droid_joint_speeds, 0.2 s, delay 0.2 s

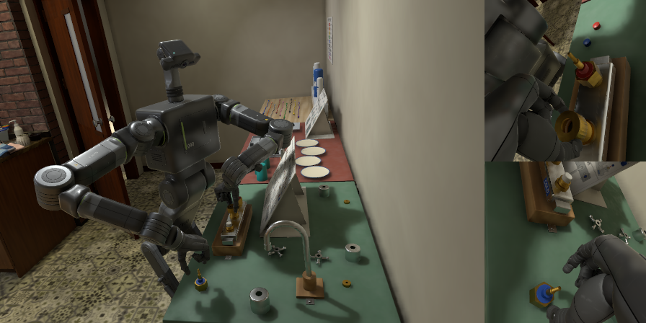R joints 45 85 -71 109 116 -50 -74, 313 -340 86, 0 0 -100, 19 98 0, 31, tips 15 15 124, 15 78 125, 6 43 74, -10 40 66, -21 39 60. L joints 75 0 -96 94 -72 99 69, 233 -37 117, 0 0 -100, 89 -46 0, 21, tips 15 -22 124, 15 -70 125, 7 -45 63, -10 -43 56, -22 -42 51. Torso joints 374. Base. Camera 978 -911 747, -57 74 -36, 81 57 -11

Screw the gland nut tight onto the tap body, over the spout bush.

[0.00, 0.00, 0.00, 0.00, 0.00, 0.00, 0.00, 0.68, 0.000, 0.000, 0.000, 0.000, 0.000, 0.000, 0.000, 0.000, 0.000, 0.000, 0.000, 0.000, 0.000, 0.000, 0.000, -0.03, 0.00, -0.03, -0.01, -0.03, -0.02, -0.02, 0.94, 0.000, 0.000, 0.000, 0.000, 0.000, 0.000, 0.000, 0.000, 0.000, 0.000, 0.000, 0.000, 0.000, 0.000, 0.000, 0.000, 0.000, 0.000, 0.00]
